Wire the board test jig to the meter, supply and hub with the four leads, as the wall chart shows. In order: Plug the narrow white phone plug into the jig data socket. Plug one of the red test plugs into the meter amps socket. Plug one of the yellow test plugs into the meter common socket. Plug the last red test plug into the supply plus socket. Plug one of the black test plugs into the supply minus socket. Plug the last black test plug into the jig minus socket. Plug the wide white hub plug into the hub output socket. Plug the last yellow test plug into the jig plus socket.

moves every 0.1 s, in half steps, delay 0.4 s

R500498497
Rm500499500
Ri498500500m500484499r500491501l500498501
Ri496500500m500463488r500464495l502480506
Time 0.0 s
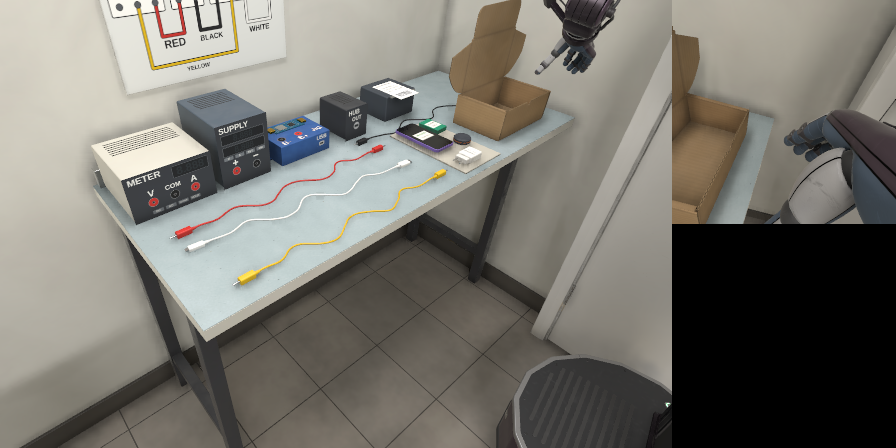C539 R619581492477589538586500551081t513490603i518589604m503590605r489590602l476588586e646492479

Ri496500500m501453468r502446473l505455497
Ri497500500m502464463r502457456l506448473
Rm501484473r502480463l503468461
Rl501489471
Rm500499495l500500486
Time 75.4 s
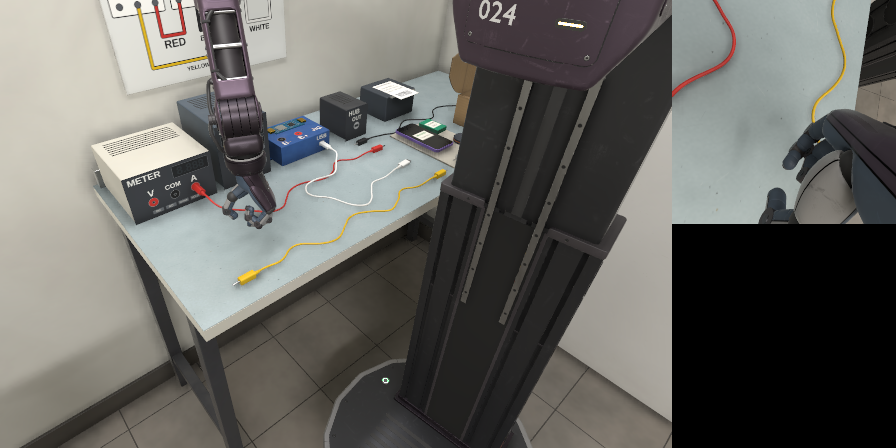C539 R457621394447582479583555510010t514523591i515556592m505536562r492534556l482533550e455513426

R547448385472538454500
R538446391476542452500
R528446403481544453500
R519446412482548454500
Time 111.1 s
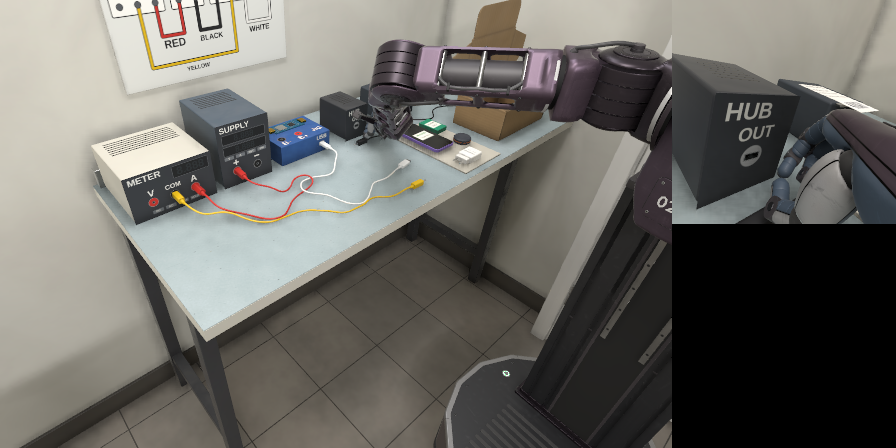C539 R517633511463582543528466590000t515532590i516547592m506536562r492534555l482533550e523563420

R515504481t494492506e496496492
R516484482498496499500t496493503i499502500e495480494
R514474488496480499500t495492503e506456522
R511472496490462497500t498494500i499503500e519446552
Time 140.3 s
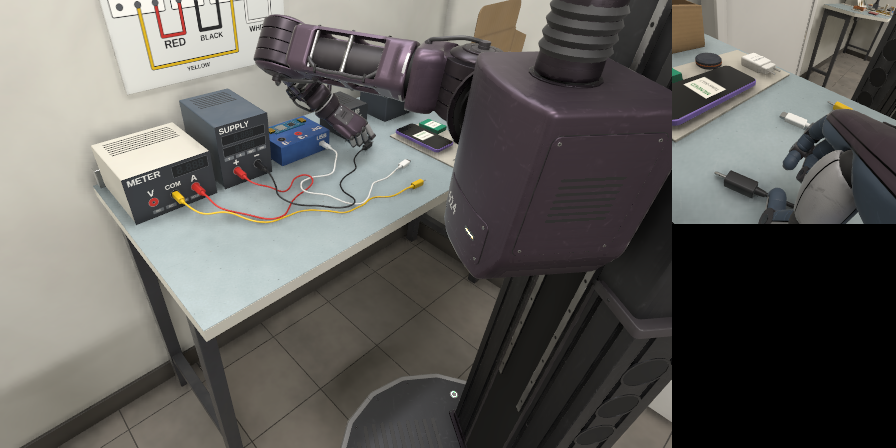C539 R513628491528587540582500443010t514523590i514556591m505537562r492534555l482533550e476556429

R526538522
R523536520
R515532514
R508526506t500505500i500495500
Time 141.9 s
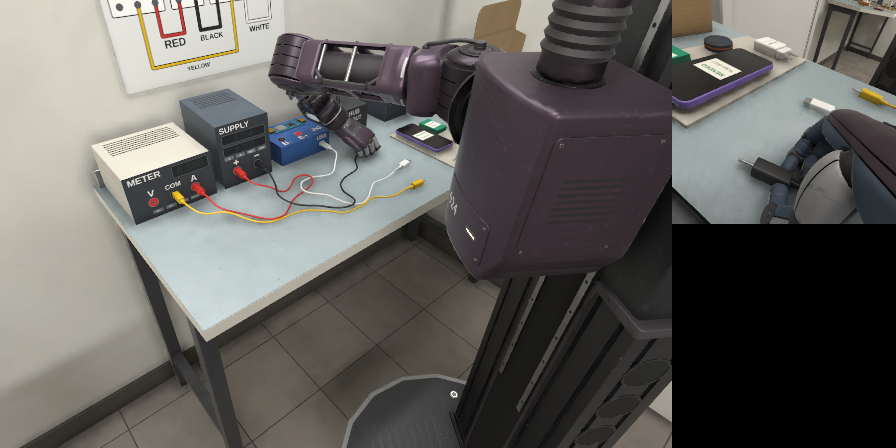C539 R518638496527587540582500443003t515527589i516548591m506537561r492534554l482533549e480564435

R501470498r500500498l500500498
Rm500500498r500500498
Rm500500498r500501498l500501498
hold
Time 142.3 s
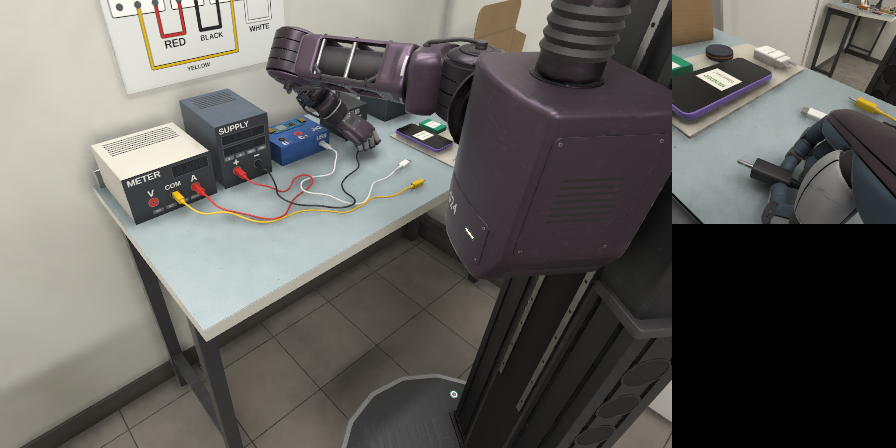C539 R517633496528588539582500443002t515528590i516548591m506537557r492533552l483533546e479560435

hold
R492476491501506516500
R484454485501514531500m500501499r499501499l500501500e512416511
R475444481503524545500
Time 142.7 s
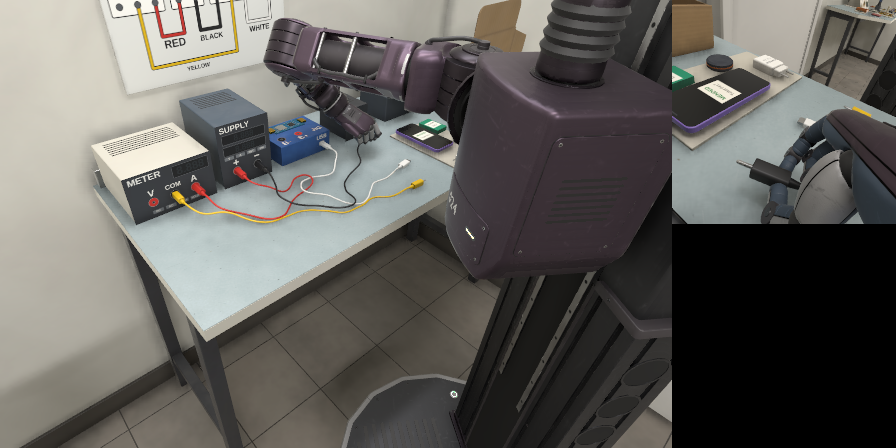C539 R517630496528588539582500443003t515527590i516549592m506537554r492534549l482534544e479558434

R471448478503528552500
R466452479501528558500
R463452479498528559500
R462454481496530558500
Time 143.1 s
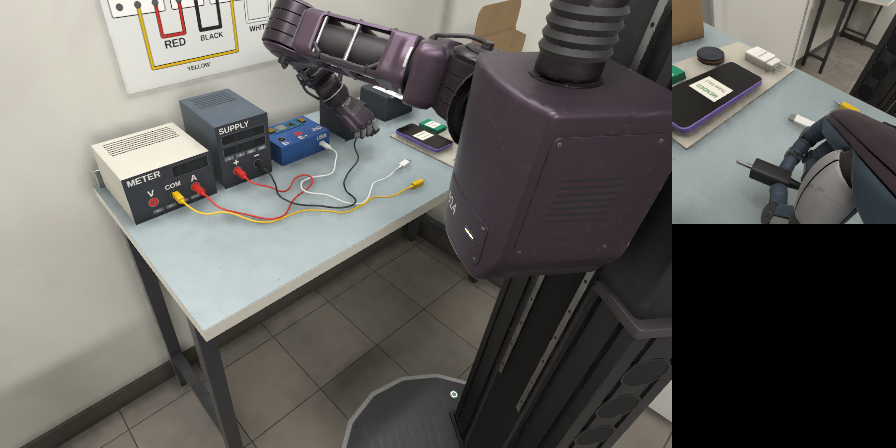C539 R515624494518590538578511438003t515527590i516549592m506537553r492535548l482535543e479550434

R459456484495530556500
R454460488493532555500
R449462491490532556500
R445466493487534553500
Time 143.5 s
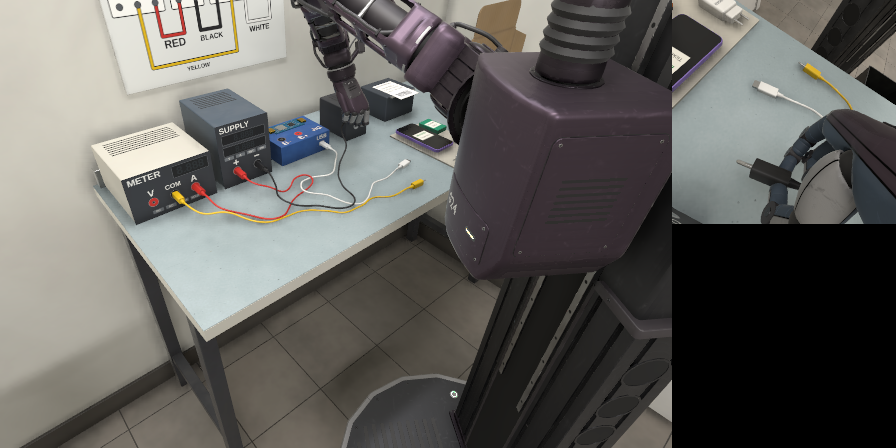C539 R507615491490592538555537425003t515527590i516549592m506538553r491535548l482535543e487529437

R441468495486534555500
R440474497486536552500t500505497r500501499
R436478494483536552500t500506497i500494497e546492525
R433484492481536551500t501508496i501493496e530504523
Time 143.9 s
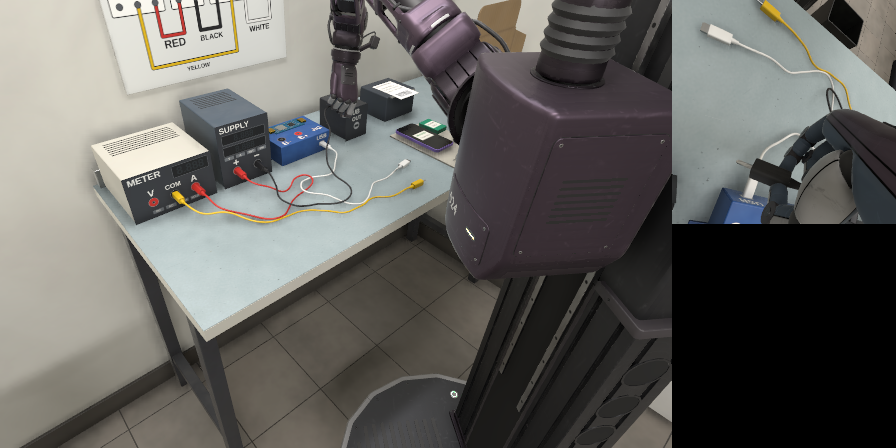C539 R497607488464585538521547414003t515527590i516549592m506538553r491535548l482535543e500515441

R430488490481536551500i501492495e514512518
R429494484481536551500t501509496i502491495e504518518
R431498482481534551500t501510495i502490494e506522522
R431502478481534551500l500500499e514528528
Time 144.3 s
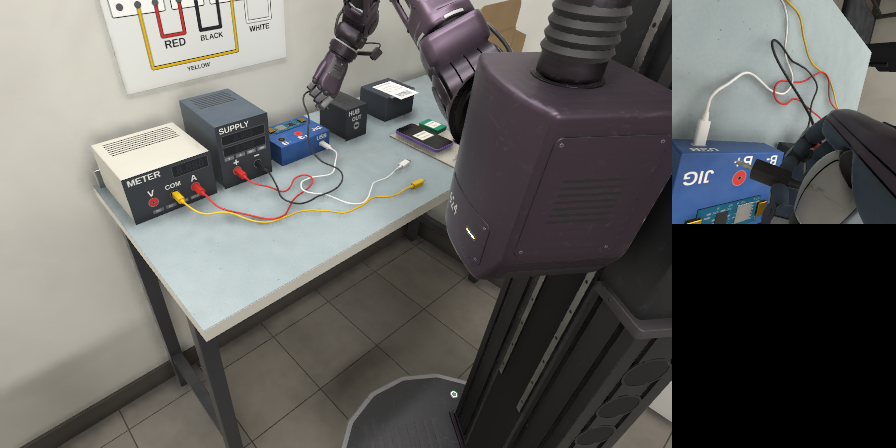C539 R486602488448575540487540409003t514528590i516548592m506538553r491536547l482535543e511511446

R434506478481532548500e507536528
R455522481487522533500e501540526
R476534489494510518500e498544526
R492528494e503532520
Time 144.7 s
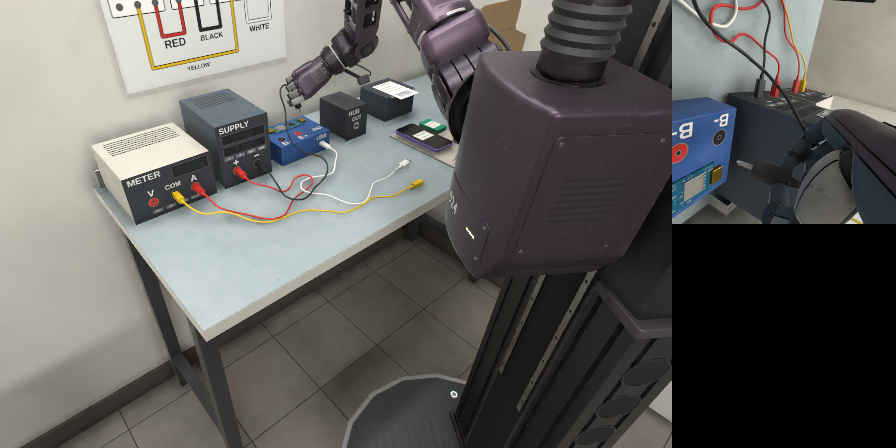C539 R469600486433558546452514413003t514528590i515548591m506538553r491536547l482535543e512513449

R500512497500500503500t501507497i501493496
Rt501504499i501496498
hold
hold
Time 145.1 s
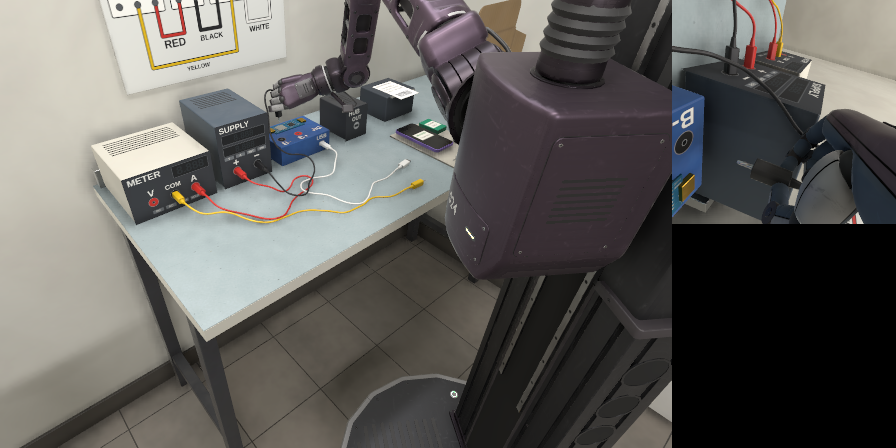C539 R461604483429549551440497420003t514528590i515548591m506538553r491536547l482535542e513520454

R501514498498500499500
R504530498
R506538499
R506536499
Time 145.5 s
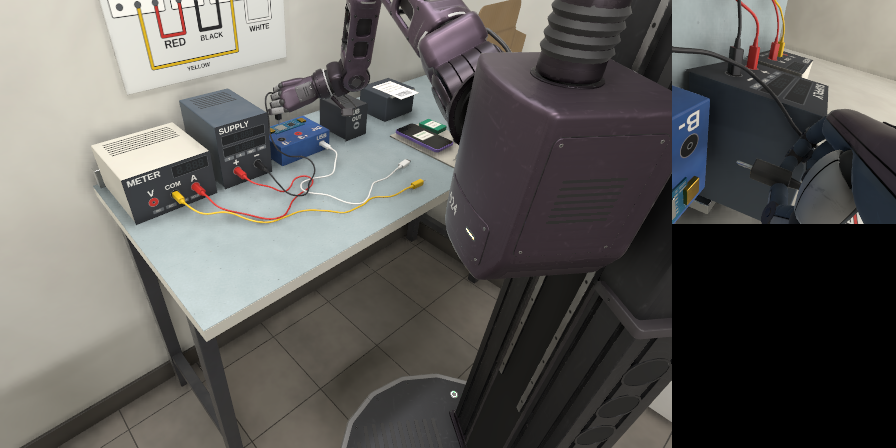C539 R461605483429548551440496420003t515527590i516549591m506538553r491536547l482535542e514522455

R504524498
hold
hold
hold
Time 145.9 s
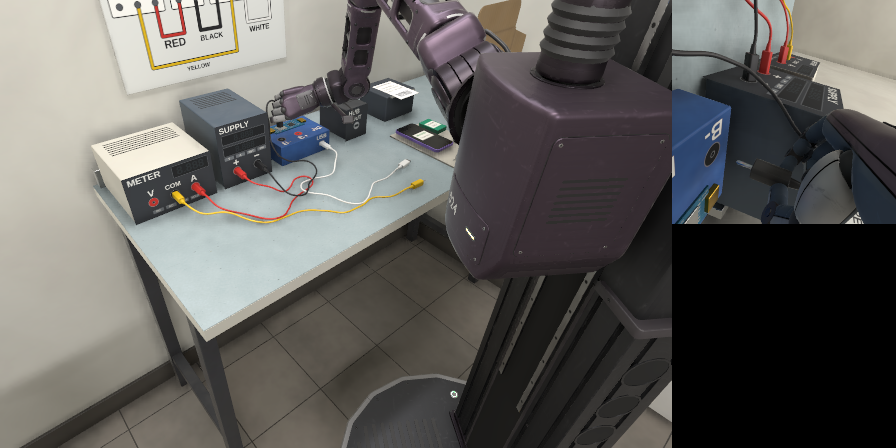C539 R462610483429549551440496420003t515527590i516549592m506538553r491536547l482535542e514526457

R501500498499500494500
R501504498498500489500
R501508498500500487500
R501510498500500490500
R501510498
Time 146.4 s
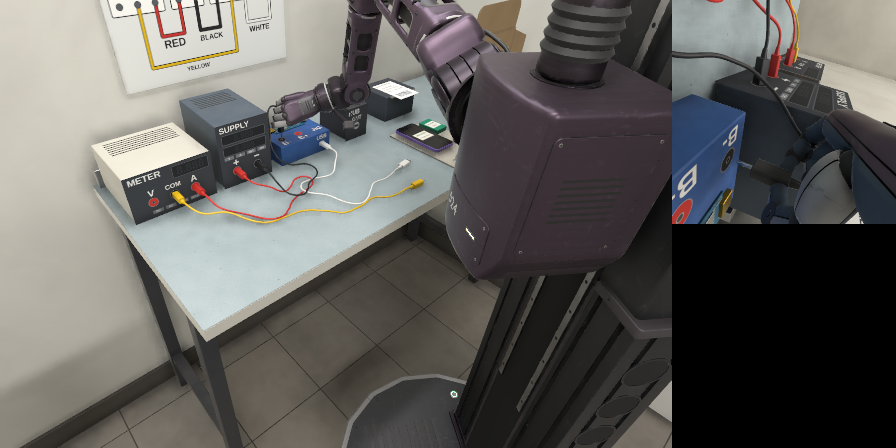C539 R462613483429549551440496420003t515527590i516549592m506538553r491536547l482535542e514528459

R500510497
hold
R501506498t501506497i501494497
Rt501507497i501493497
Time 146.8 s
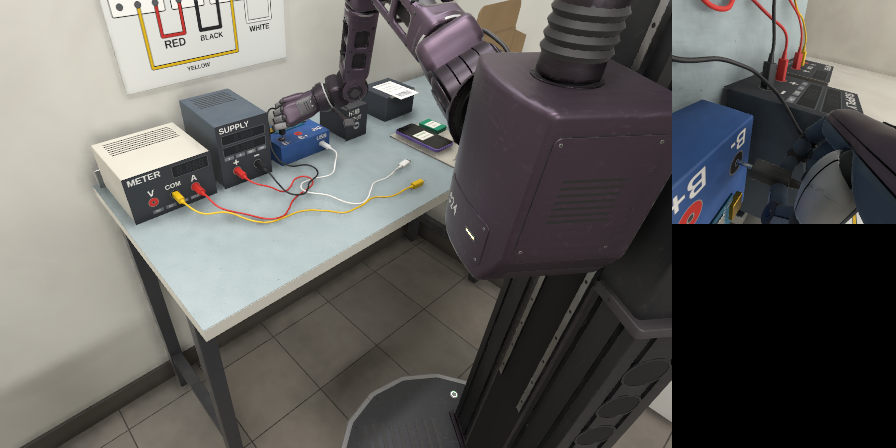C539 R463615483433554551440500420003t515527590i516549592m506538553r491536547l482535542e513527457

Rt501508496i501492496
Rt502509496i501491495
R501494498t502510495i502490494
R501482498
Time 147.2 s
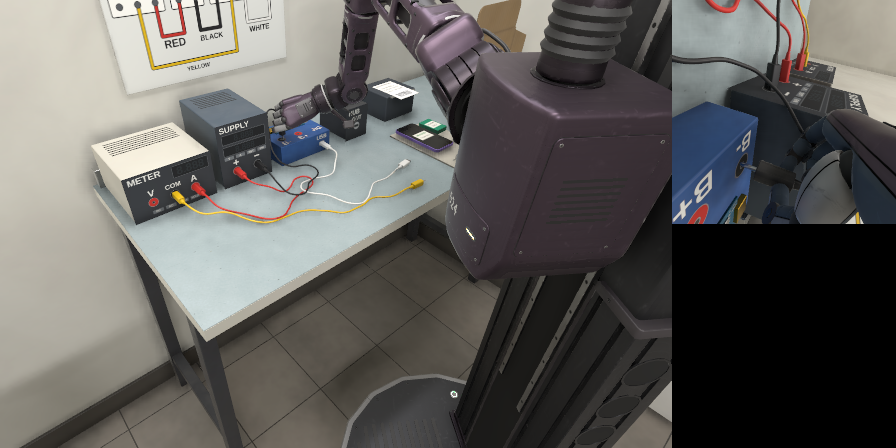C539 R462616483433554551440500420003t514528590i516549591m506538553r491536547l482535542e513528458

R500478497t502509496i502491495
R500484497t501505498i501495498
Rt501504498i501496498
hold
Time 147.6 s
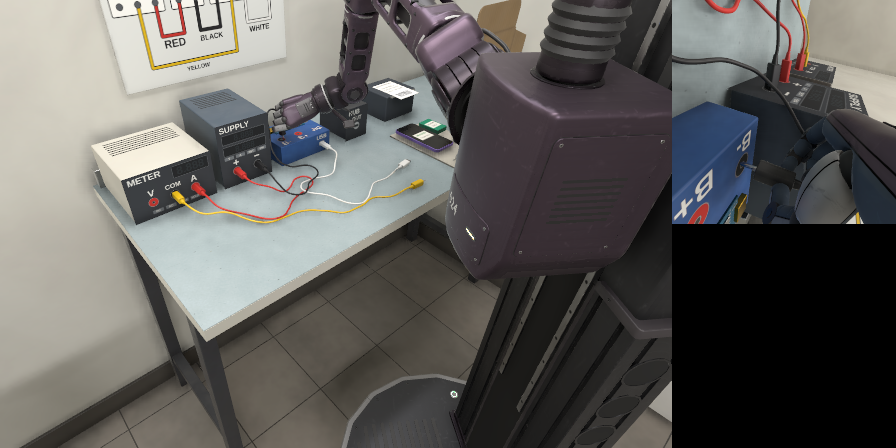C539 R463616483433554551439500420003t514528590i515548591m506538553r491536547l482535542e513528458

hold
R500502500501500508500
R500502500502500517500
R500502500502500514500
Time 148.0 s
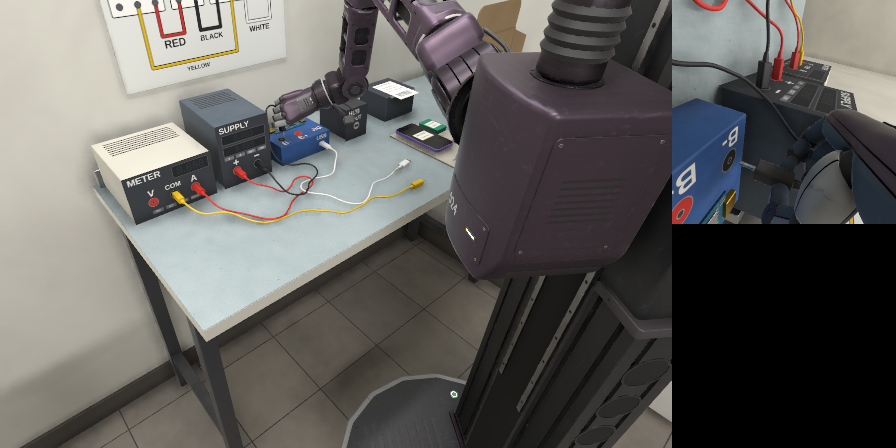C539 R463613483433554551440500420003t514527590i516549592m506538553r491536547l482535542e512526456

hold
hold
hold
hold
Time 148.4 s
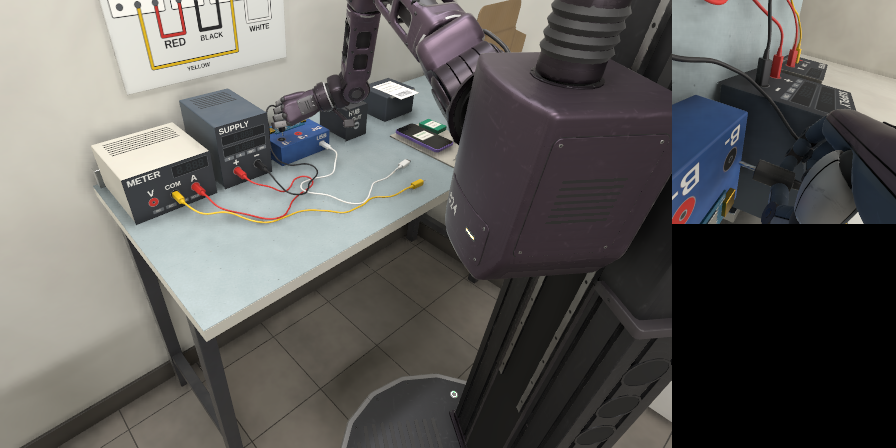C539 R462614483430549551440496420003t514527590i516549591m506538553r491536547l482535542e514528458

R502502497
R502506497500500497500
R504508495501500496500
R501510496501500496500
R501510496
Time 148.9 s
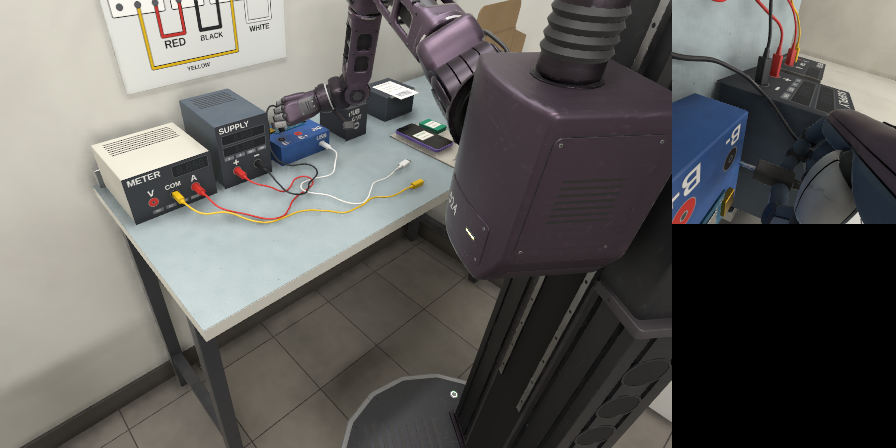C539 R462614483429548551440496420003t514527590i516549591m506538553r491536547l482535542e514529459

R501512498
hold
Rt502505498i501494497
Rt502507498i501493497
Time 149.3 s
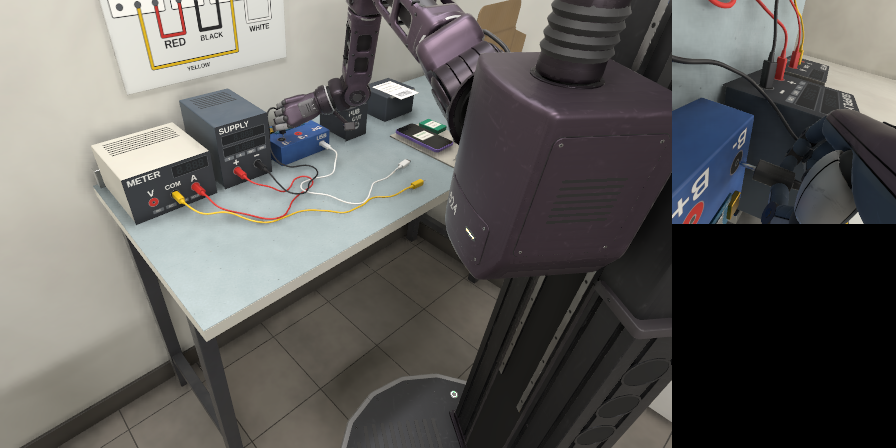C539 R463615483430550551440497420003t514527590i516549591m506538553r491536547l482535542e514529459

Rt502508497i501492496
Rt502509497i501491496
R501496498t502510496i502490495
R500484497i502490494
R500478497
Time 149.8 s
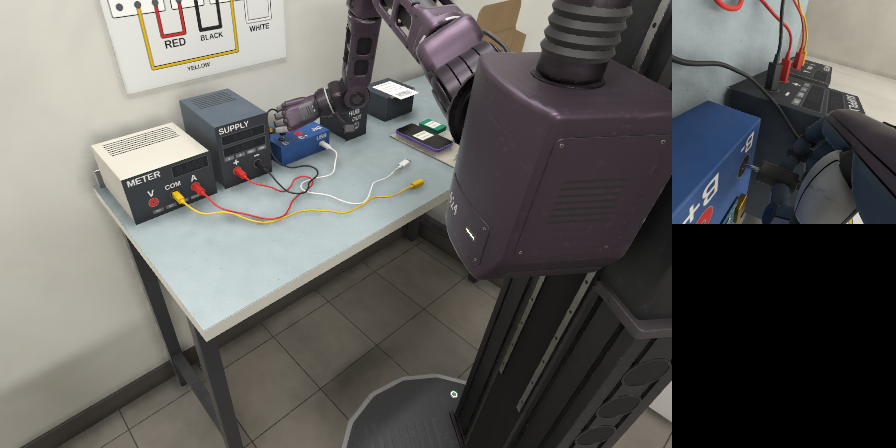C539 R463617483430550551440498420003t514528589i516549591m506538553r491536547l482535542e514530459

Rt501507497i500493496
R501494498t501504499i501496498
hold
hold
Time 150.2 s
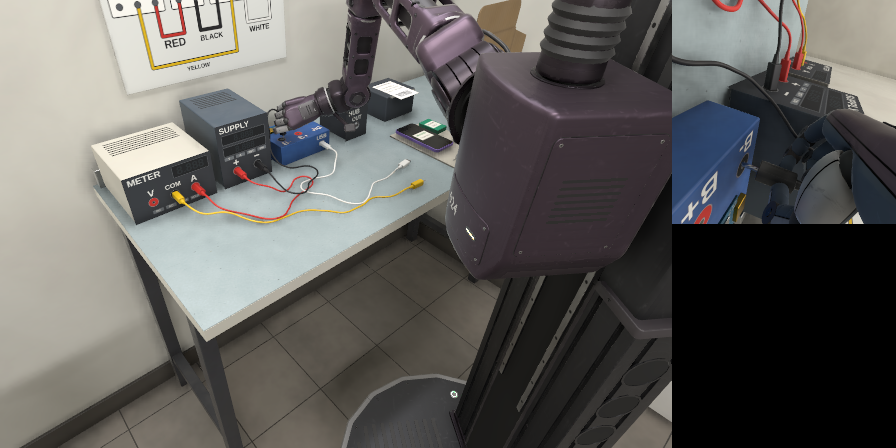C539 R463616483430550551440498420003t514528590i516548592m506538553r491536547l482535542e514530459

hold
R498504499
R498508499502500501500
R497510500
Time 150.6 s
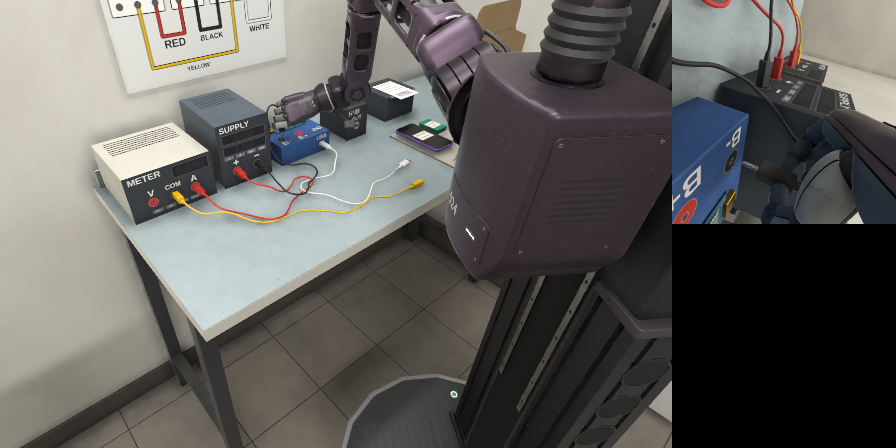C539 R463614483430550551440498420003t515528590i515549592m506538553r491536547l482535542e514528458

R500512500502500501500
R500512500502500501500
R500512497
hold
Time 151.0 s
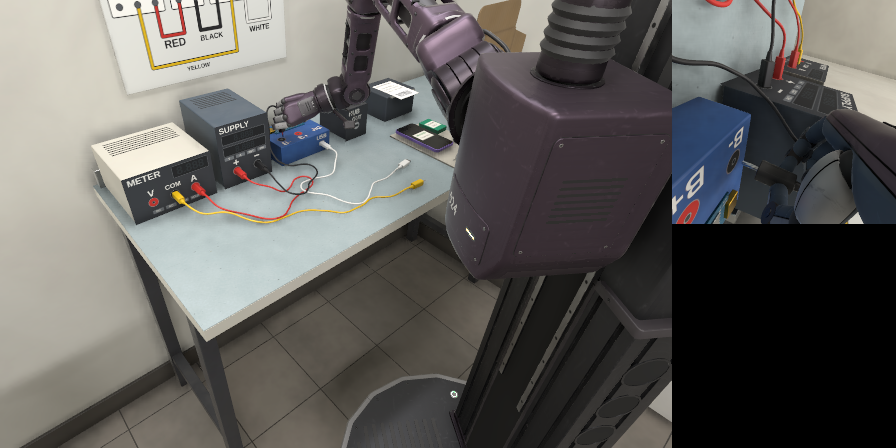C539 R463615483430550551440498420003t515527590i516549592m506538553r491536547l482535542e514529458

R501506498t502506497i501494497
Rt502507497i501493496
Rt502508497i501492496
Rt502509496i502491495
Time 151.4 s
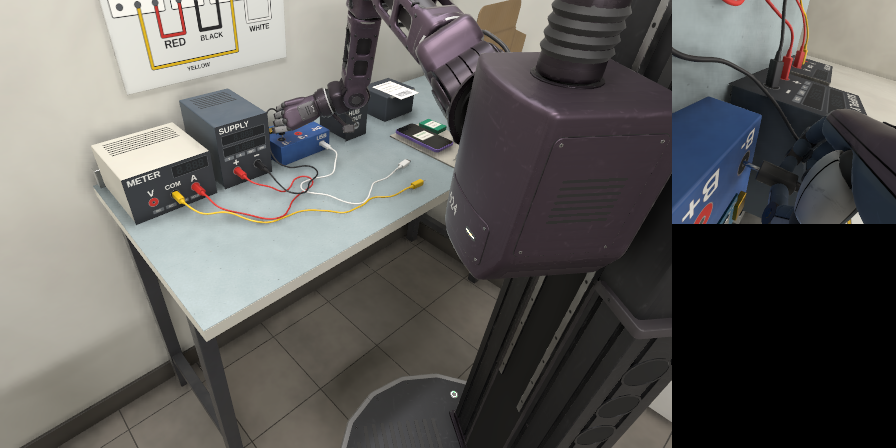C539 R462617483430548552440498420003t514527590i516549592m506538553r491536547l482535542e514531460

R501496498t502511495i502490494
R501484498
R501478498t502510495
Rt501507497i501493496
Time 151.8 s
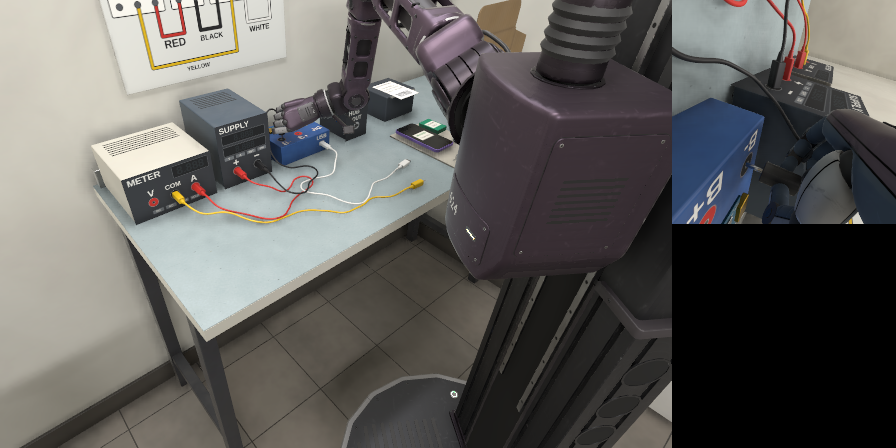C539 R462617483430549552440498420003t514528590i515548591m506538553r491536547l482535542e514531460

R500492497t501504499i501495498
hold
hold
hold
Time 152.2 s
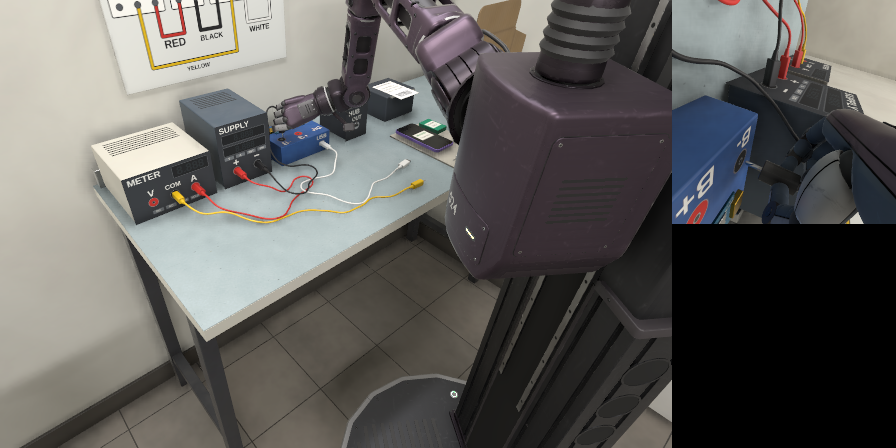C539 R462615484430549552440498420003t514528590i515548591m506538553r491536547l482535542e514529459

R498504499500500503500
R498508499
R497512500500500503500
R498512499
